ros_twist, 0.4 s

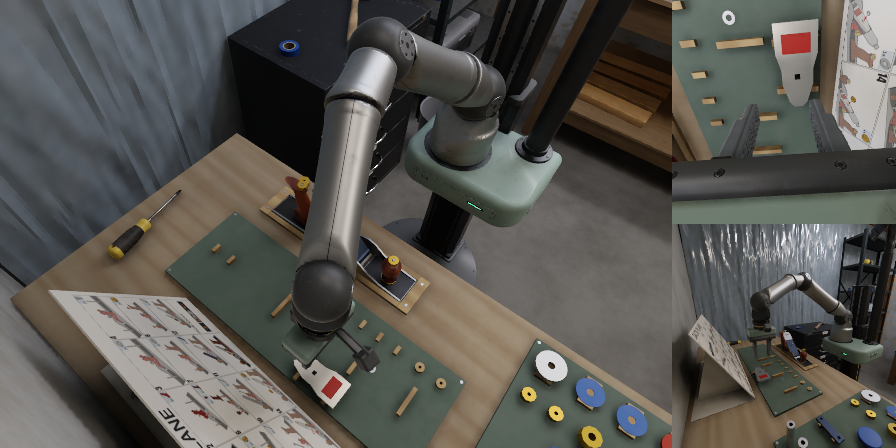R 659 70 929, 0 -5 -100, 100 0 0, 48. Base. Camera 846 237 1639, -46 -34 -82, -62 78 3

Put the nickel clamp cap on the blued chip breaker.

twist: {linear: {x: 0.035, y: 0.014, z: -0.077}, angular: {x: 0.08, y: 0.00, z: 0.00}}
gripper: {position: 0.048}
cmd_vel: {linear: {x: 0.000, y: 0.000}, angular: {z: 0.000}}
